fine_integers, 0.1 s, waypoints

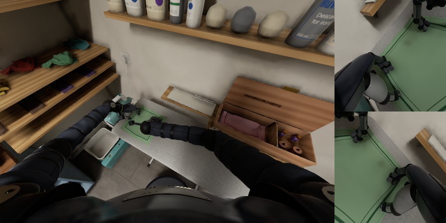R 493 94 898, 0 0 -100, 98 -22 0, 50, tips 15 14 124, 24 79 125, 6 79 125, -10 40 66, -21 39 59. L 586 248 898, 0 0 -100, -66 75 0, 50, tips 15 -14 124, 23 -79 125, 7 -79 125, -10 -40 66, -22 -39 59. Base. Head 0 54. Camera 123 0 1603, 58 0 -81, 0 -100 0
49307,9380,89783,-24503,-19600,-8,5004,1467,1433,12422,2382,7928,12542,625,7945,12515,-964,3988,6631,-2108,3892,5932,58552,24826,89781,11033,-29408,49,4972,1460,-1426,12398,2344,-7886,12516,655,-7910,12549,-1003,-4015,6573,-2162,-3922,5935,0,0,0,1,9494

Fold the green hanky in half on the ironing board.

49340,9362,89540,-24601,-19683,-143,5031,1476,1409,12422,2379,7876,12544,622,7983,12511,-968,4031,6605,-2086,3886,5939,58576,24824,89489,11028,-29483,167,5003,1471,-1403,12398,2343,-7904,12518,653,-7917,12546,-1008,-4032,6576,-2105,-3934,5935,1,0,4,75,9437
